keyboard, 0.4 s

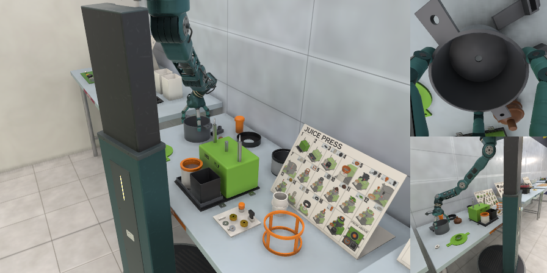R -62 776 1639, 0 100 0, 94 0 -34, 133, tips 0 -75 153, 65 38 154, -64 37 154. Base. Camera 860, -1 46 89, 100 2 0

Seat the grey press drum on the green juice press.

> d1 r8 w1 q1 x15
